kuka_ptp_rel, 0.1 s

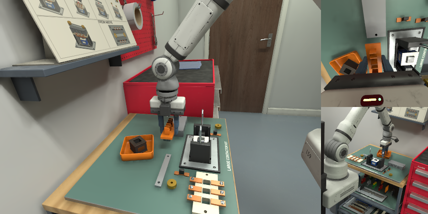R joints 5 35 105 0 40 -97, 585 -42 877, 0 0 -100, -100 -5 0, 40. Torso joints 483. Base. Camera 429 458 1199, 31 -86 -40, -95 -31 -7

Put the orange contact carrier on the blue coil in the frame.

PTP_REL {A1 0.01, A2 -3.54, A3 1.38, A4 0.00, A5 2.17, A6 -0.02}
GRIP(32.5)
